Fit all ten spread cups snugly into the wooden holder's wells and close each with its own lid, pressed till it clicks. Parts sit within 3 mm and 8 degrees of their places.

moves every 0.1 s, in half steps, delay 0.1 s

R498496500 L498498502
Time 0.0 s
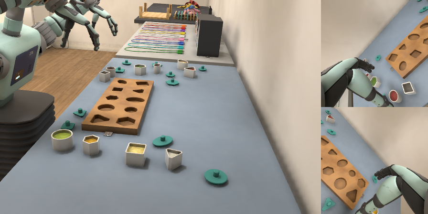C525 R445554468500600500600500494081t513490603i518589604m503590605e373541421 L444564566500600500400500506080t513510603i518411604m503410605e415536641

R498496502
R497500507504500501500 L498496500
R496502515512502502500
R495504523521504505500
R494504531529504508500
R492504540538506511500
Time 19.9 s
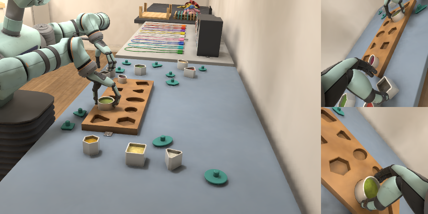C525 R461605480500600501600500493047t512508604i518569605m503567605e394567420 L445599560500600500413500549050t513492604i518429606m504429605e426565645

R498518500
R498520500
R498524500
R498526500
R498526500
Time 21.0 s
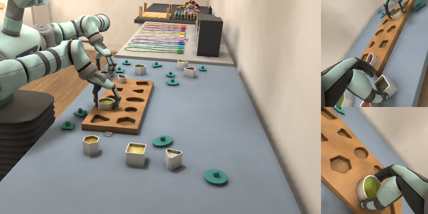C525 R461606480500600501600500493049t513506605i519569605m504567605e394568420 L446604560500600500413500549048t513491604i518430606m504430605e427569646

R496498501t500500499i500502500m500502500 L496512501t500495500i500505500m500505500
Rt500499500i500503500m500503500 Lt500496500i500505500m500505500
Rt500495500i500506500m500506500 L496498501t500496500i500505500m500505500
Rt500491500i499511500m500511500 Lt500496500i500506500m500505500
Rt500495500i499507500m500508500 Lt500496500i500506500m500505500
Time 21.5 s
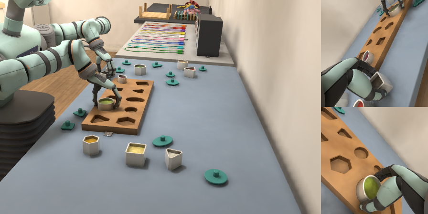C525 R461607480500600501600500493056t513503604i519573605m504571605e394568420 L446607560500600500413500549035t513485605i518437606m504437605e427570646

Ri499502500 Lt499500500i500502500m499500500
Rt500501500 Lt501486497i500509498m500503499
Rt500502500 Lt502471491i499517494m500508497
Lt504462485i499524491m500512496
Lt504464486
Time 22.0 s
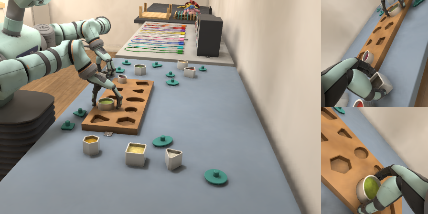C525 R461607480500600501600500493067t513499604i518579605m504579605e394568420 L446607560500600500413500549030t513483604i517440605m503440605e427570646

Lt504464485i499525490m501513495
Li499525491
Lm501513496
hold
hold
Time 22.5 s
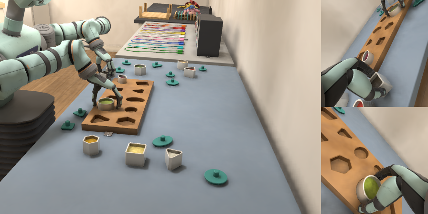C525 R461607480500600501600500493067t513500604i518579605m504579605e394568420 L446607560500600500413500549029t513482604i514440605m503440605e427570646

R498498500
hold
hold
R498482500 L500482498
R498464498 L505464491500496500500
R498448486 L514444472500490500500
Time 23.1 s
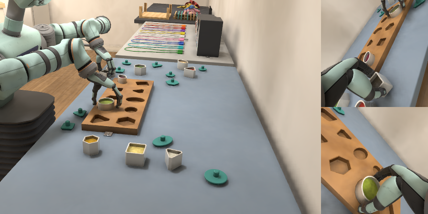C525 R461604480500600501600500493067t513500604i518579605m504579605e394568420 L446605559500600500413500549029t513482604i514440605m503441605e427569645

R497442468 L523432448500482500500t502464485i503526491
R497458440500498500500 L533430431500478500500
R498478417 L538436424500476500500
R497492409500498498500 L537458422498476498500
R497496409498498498500 L538482424498476498500i498524491e523488406
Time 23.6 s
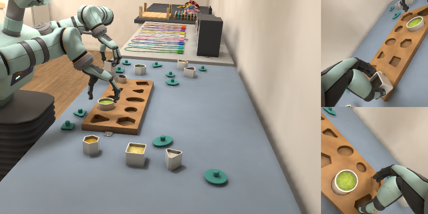C525 R461595465500600501600500495067t513500604i518579605m504579605e384563417 L455589543499600500405499532029t511482604i519441605m504440605e433556627

R499496409498498500500 L540502426500476498500
R499496411t500503500i500498500m500497500 L538518430500476498500
R497496409500498500500t500506500i500495500m500495500 L529534445498480498500
R497498409498498498500t500505500m500495500 L515548466498486498500
R497504411498498498500t500505500m500498500 L506544487
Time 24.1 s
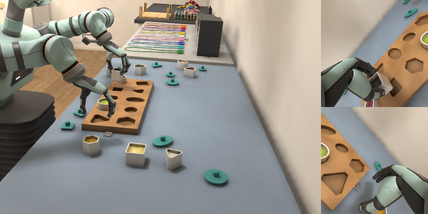C525 R461595439500600501600500497060t513503604i518576605m504576605e369559414 L464593524499600500401499512029t510482604i519441605m504439605e437554603

R498512417498498500500t501516499i500490500m500494500 L502530500t507464485m499514495
R497516436498498500500t500501500i500499500m500499500 L498514502
R498518458t500497500
R497510480
hold
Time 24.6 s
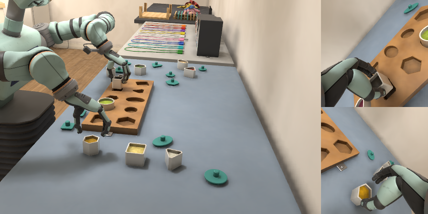C525 R461600421500600501600500498053t513507604i518573605m504573605e363558413 L465599523500600500401500510029t512483604i519441605m503440605e439558601

hold
hold
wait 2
R499494504
hold
hold
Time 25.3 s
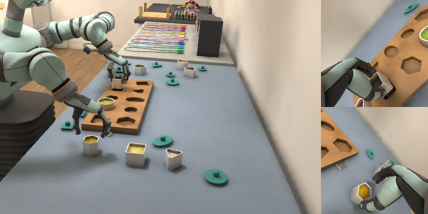C525 R461599421500600500600500498055t513506604i518573605m504573605e364558413 L465599523500600500401500510029t512483604i519441605m503440605e439558601

Lt507464485
hold
L498498502
L496500503502498498500
L495502505506496497500
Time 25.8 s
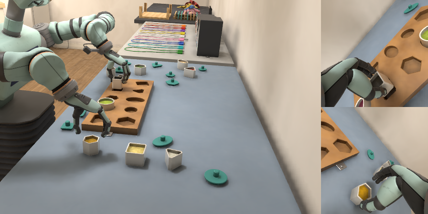C525 R461599422500600500600500498055t513506604i518573605m504573605e364558413 L465599523500600500401500510029t515483605i519441605m503441605e439558601

L494504503
L496506501
L496508503t502463484
L496508503
L498508502
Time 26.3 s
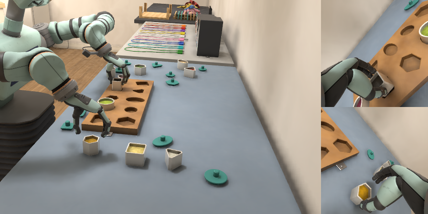C525 R461599422500600500600500498055t513506604i518573605m504573605e364558413 L464602523501600502400501508029t515483605i519441605m503441605e439558600

L498508502
L498510500
L498516500
L498516500
L498516502
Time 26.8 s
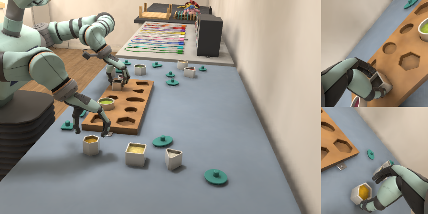C525 R461599422500600500600500498055t513506604i518573605m504573605e364558413 L464604523501600502400501508029t514483604i519441605m503441605e439559600

L498516502
L498516502
L498516500
L498518500
L498522500
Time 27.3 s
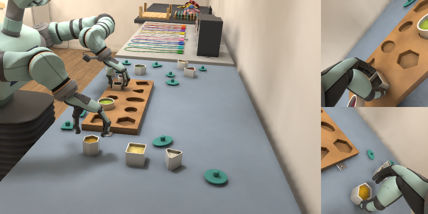C525 R460599422500600500600500498055t513506604i518573605m504573605e364558413 L464606523501600502400501508029t513483604i519441605m503441605e439560600

L498526502
hold
hold
hold
R502514502 L498508500t501480495i499513496m501506498
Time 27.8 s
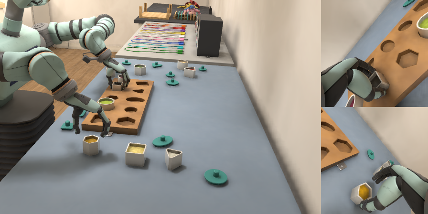C525 R460599422500600500600500498055t513506604i518573605m504573605e364558413 L464607523502600502400501508029t513483604i519441605m503441605e440561600

R504532499500498500500t500503500i500497500m500497500 L498498500t499500500i500501500m500501500
R502534500t500506500i500495500m500495500 L498496502t500501500i500499500m500499500
R498524502 Lt500501500i500498500m500498500
R494510503t500505500i500495500m500495500 Lt501500500i500498500m500497500
Rt500504500i500495500m500495500 Lt500501500i500497500m500497500
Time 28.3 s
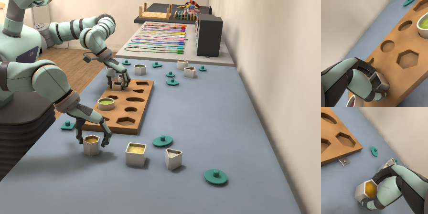C525 R461607421500600500600500499046t513511604i518569605m504569605e364559413 L465606523501600502400501508035t513486604i519439605m503439605e439560600

Rt500504500i500495500m500495500 Lt500507499i500492500m500492500
R498498502t500504500i500495500m500495500 Lt500506500i499492500
Rt499500500i500495500m500495500 Lt500504500i499495500m500495500
Rt500506499i500496499m500499499
Rt501521495i500488497m500495498 Lt500499500
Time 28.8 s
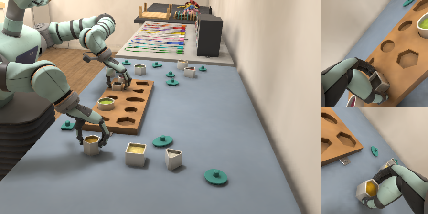C525 R461607421500600500600500499038t513512605i517563606m504563605e364559413 L465606523501600502400501508048t513492604i518431605m503431605e439560600

Rt503535489i500480494m500491497
Rt504537487i499478493m500489497
Rt504537486i499476492m500487496
Rm500486496
hold
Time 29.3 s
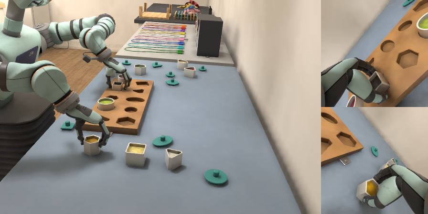C525 R461607421500600500600500499034t512516604i518562605m504563605e364559413 L464606523501600502400501509047t513491604i518431605m503431605e439560600

R498494502 L496496501
R499482504 L496486501
R498464512500498500500 L498474502t500501500i500499500m501499500
R499444536500494500500 L499458508e497488505
R501430561500490500500 L498448514e495484511
R499430579500488500500 L495444539e493478533
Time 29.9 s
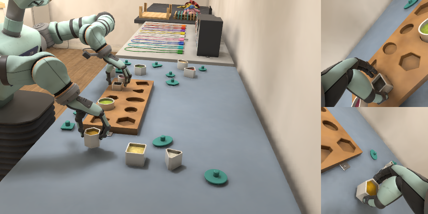C525 R461600425500600500600500501034t512516604i518562605m504563605e365558413 L464601524501600502400501509048t513491604i518430605m504430605e439557600

R501438589500486500500 L495444565
R501458593500486500500 L496444585
R501480593500486500500 L495444594
R501492591500486500500 L494448598500498502500
R499496589500486500500e546508510 L494454598
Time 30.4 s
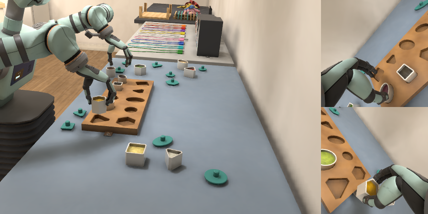C525 R462588451500600500599500515034t512516604i518562605m504563605e376561414 L464585544501600502400501508049t513491604i518430605m504430605e432549622

R499496591502488500500e548508511 L494470598
R501496591502488500500 L494486600
R501498591500486500500 L496496600500500500500
R501498591500486500500 L496498600
R501496591500486500500t505536486 L494498598500498502500
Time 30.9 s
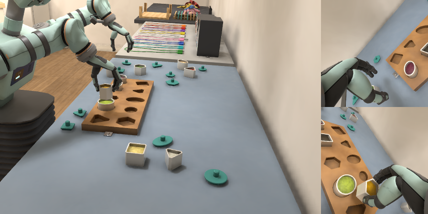C525 R462588473500600500597500526034t512516604i518562605m504563605e387562418 L463580568501600501400501508049t513491604i518430605m504430605e424550642

R499496589500486500500 L494498598
R499504589502486500500 L494496598
R500516583502488500500 L494496598500500500500
R499534563500490500500 L493498596
R498548541500492500500 L495498596
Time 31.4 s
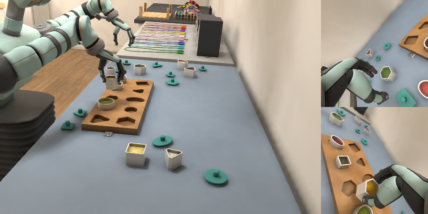C525 R463591499500600500592500539034t513516604i518562605m504562605e406566428 L462580598500600501400500507049t513491604i518430605m504430605e401555665

R499542520 L495496594500498500500
R499528504 L493496594
R498512498 L493496594
L495496590500500502500
L495498567
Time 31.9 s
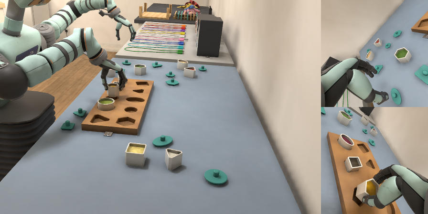C525 R463599503500600500591500541034t513516604i518562605m504562605e407570429 L461580622500600500400500507049t513491604i518430605m504430605e383555672

L496498543500498500500
L499496520
L499496504
hold
hold
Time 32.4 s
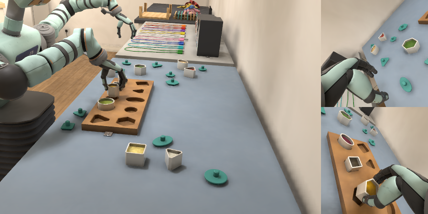C525 R463599503500600500591500541034t513516604i518562605m504562605e407570429 L460580632500600500400500506049t513491604i518430605m504430605e375554673

hold
hold
R497498496
L497496496
hold
R498496498
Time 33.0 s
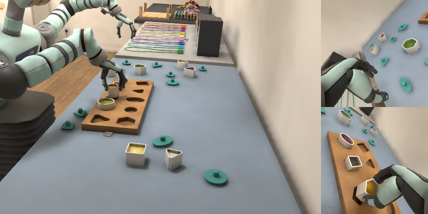C525 R463599502500600500591500541034t513516604i518562605m504562605e407570428 L460580632500600500400500506049t513491604i518430605m504430605e376554673

hold
hold
R496498499500496498500
R493500497502492498500
R492502497
R493504497500498500500
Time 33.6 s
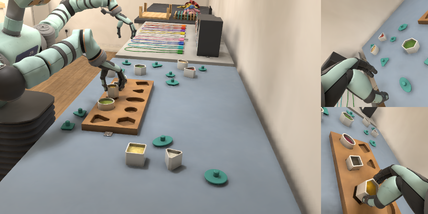C525 R463600502501600500590499544034t513516604i518562605m504562605e406570428 L460580632500600500400500506049t513491604i518430605m504430605e376554673

R498506498
R498508500
R498508500
R498508500
R498508498
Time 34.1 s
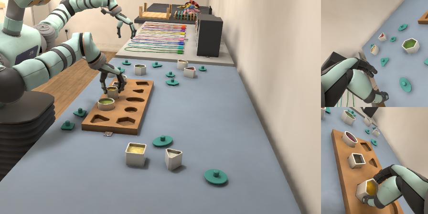C525 R462602502501600500589499545034t513516604i518562605m504562605e406572427 L460580632500600500400500506049t513491604i518430605m504430605e376554673

R498512498
R498514498
R498516500
R498516500
R498518500
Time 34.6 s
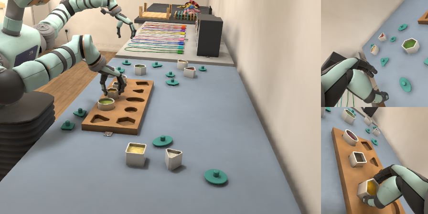C525 R462604502501600500590499545034t513516604i518562605m504562605e406573427 L460580632500600500400500506049t513491604i518430605m504430605e376554673

R496518501
R496518499
R498520498
R498522498
R498524498
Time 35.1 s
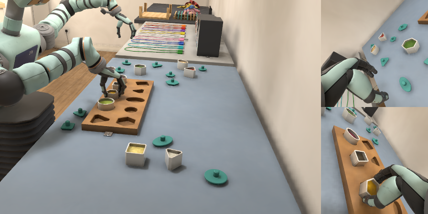C525 R462606502502600500590499545034t513516604i518562605m504562605e406574427 L460580632500600500400500506049t513491604i518430605m504430605e376554673

hold
hold
hold
R497508496t502528491i500482495m500491498
R497496496t501510498i500494499m500497499
R498496498t500499500i500501500m500501500
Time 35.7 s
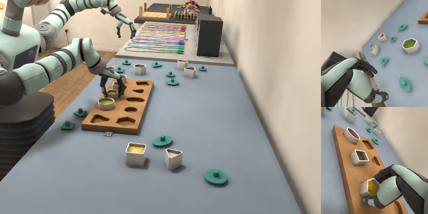C525 R463606502501600500590499545034t513515604i518562605m504562605e406574427 L460581632500600500400500506049t513491604i518430605m504430605e376554673

Rt500499500
Rt500499500i500502500m500502500
R496494499t500499500i500502500m500502500
R496482499t500494500i500505500m500506500
R497466496t499496500i500506500 L498498498
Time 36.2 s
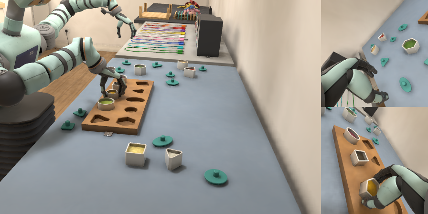C525 R462606502501600500589499545040t514513604i518565605m504565605e406573427 L460580632500600500400500506049t513491604i518430605m504430605e376554673

R503450481500504500500t499492500i500510500m500509500
R511442462500508500500t499492500i500510500m500510500
R521458432500512500500i500506500m500506500
R527480409500518500500t500496500
R532492396500520500500
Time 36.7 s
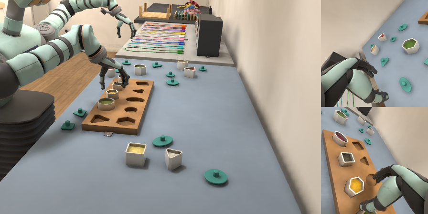C525 R465595494500600500592500540061t512503604i518577605m504577605e402568425 L460580632500600500400500506049t513491604i518430605m504430605e376554673

R533496394500518500500
R533498394500518500500
R531498395500520500500
R531498395498520500500
R532498396498518500500
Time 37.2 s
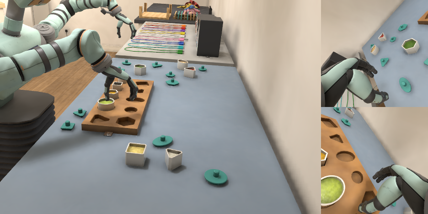C525 R475594465500600501597500522063t513501604i518577605m504577605e392568419 L460580632500600500400500506049t513491604i518430605m504430605e376554673

R534498396498518500500
R533498394498520500500
R534498396498520498500
R532500396498520498500
R532508398498520500500
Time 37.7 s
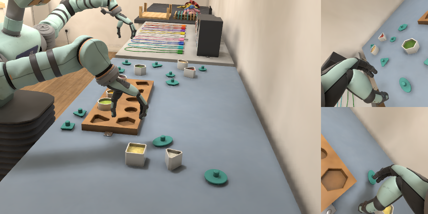C525 R484594436499600501600501505063t513501604i518577605m504577605e391569418 L460580632500600500400500506049t513491604i518430605m504430605e376554673

R531516405498518500500
R524520428498514498500
R516518453498510498500
R507510477498506498500
hold
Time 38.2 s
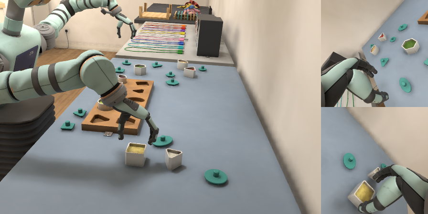C525 R492599412499600501599501490063t513501604i518577605m504577605e398572421 L460580632500600500400500506049t513491604i518430605m504430605e376554673

hold
hold
hold
hold
hold
R499496504
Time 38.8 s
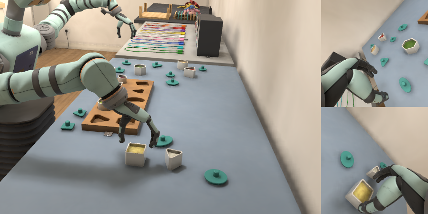C525 R492599412499600500599501489063t513501604i518577605m504577605e398572421 L460580632500600500400500506049t513491604i518430605m504430605e376554673

hold
hold
hold
R496514501500502500500
R494532501t500503500i500496500m500497500
R494534501t500506500i500494500m500495500
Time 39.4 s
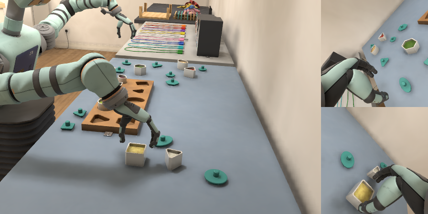C525 R492601413499600500599501489063t513501604i518577605m504577605e397573421 L460580632500600500400500506049t513491604i518430605m504430605e376554673

R496528501i500494500m500495500
R498514500t500505500i500494500m500495500
Rt500505500i500494500m500495500
Rt500505500i500494500m500495500
Rt500505500i500495500m500495500
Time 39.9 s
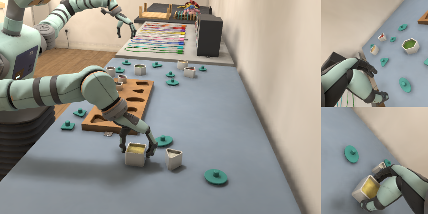C525 R492607413499600500599501488047t513508604i518568605m504569605e396575420 L460580632500600500400500506049t513491604i518430605m504430605e376554673

Rt500499500i499500500m500496500
Rt500506500i500497500m500499500
Rt501521497i499487498m500495499
Rt503535491i500479495m500491498
Rt503538488i499476493m500488497
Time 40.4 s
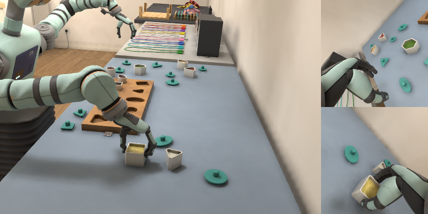C525 R492607413499600500599501488044t513510605i518566605m504567605e396575420 L460580632500600500400500506049t513491604i518430605m504430605e376554673

Rt504538488i499474493m500486497
hold
hold
R497482507t503538487
R496464515
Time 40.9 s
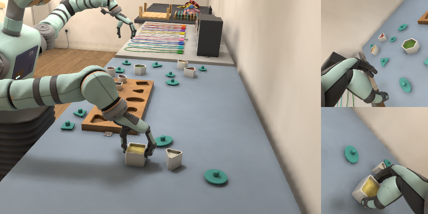C525 R492607413499600500599501488042t513511605i517566605m503566605e396575420 L460580632500600500400500506049t513491604i518430605m504430605e376554673

R496446543500496500500e507476507
R496436573500494500500
R495448594500492500500
R495470606502490500500
R495488610502490500500
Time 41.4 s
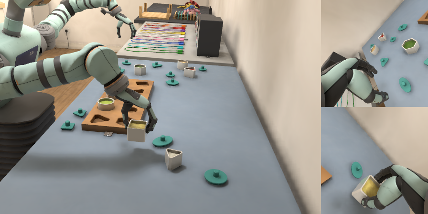C525 R491595427499600500600501492042t513512605i517566605m503566605e397570421 L460580632500600500400500506049t513491604i518430605m504430605e376554673

R495494610500492500500
R494496612500492500500
R494496612502490500500
R495498610502490500500
R495496610500490500500
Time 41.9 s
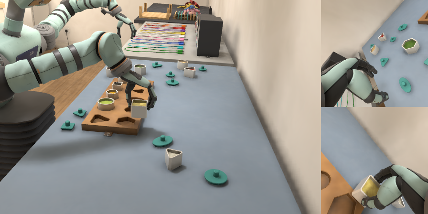C525 R490594458500600500600500501042t513512605i517566605m503566605e403569425 L460580632500600500400500506049t513491604i518430605m504430605e376554673

R495496610502490500500
R495496610502492500500
R493496610500492500500
R493496610500490500500
R493496608502490500500
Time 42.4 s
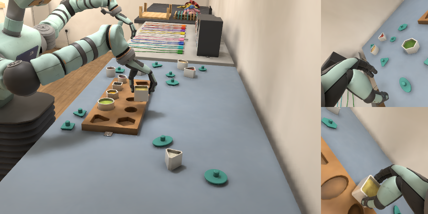C525 R490594492500600500599501510042t513512605i517566605m503566605e417569439 L460580632500600500400500506049t513491604i518430605m504430605e376554673

R495496608502492500500t502538487m501486496
R495496608500492500500
R495496610502490500500
R493496608502490498500
R493498606500492498500
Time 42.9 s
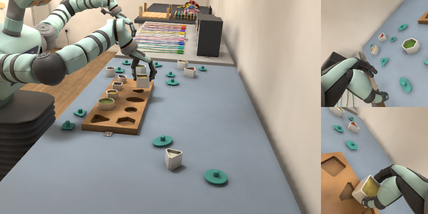C525 R489594519499600500598501518042t512512605i517566605m504566605e426567454 L460580632500600500400500506049t513491604i518430605m504430605e376554673

R495506596500492500500
R495516579502492500500
R495522549
R497520519502498498500
R498510502
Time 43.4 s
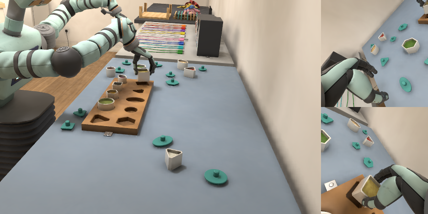C525 R488598543499600500597501524042t512512605i517566605m504566605e432568472 L460580632500600500400500506049t513491604i518430605m504430605e376554673

hold
hold
hold
hold
hold
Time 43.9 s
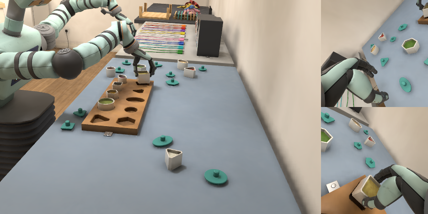C525 R488599544500600500597500525042t512512605i517566605m504566605e432569472 L460580632500600500400500506049t513491604i518430605m504430605e376554673

R497496494
hold
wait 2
R495496497
R493498497498498500500
R493502497
